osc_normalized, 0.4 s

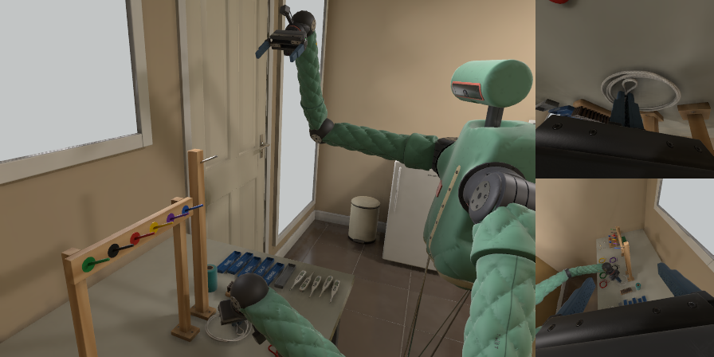R 694 -26 714, 28 81 -52, 96 -28 8, 110. L 706 342 16, 31 -48 -82, 84 54 0, 4. Camera 451 1110 679, 21 -93 -30, -97 -23 2

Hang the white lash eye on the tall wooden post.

[0.005, 0.002, -0.003, 0.000, 0.000, 0.000, -1.00, -0.002, -0.017, 0.320, 0.065, -0.039, -0.084, 0.95]
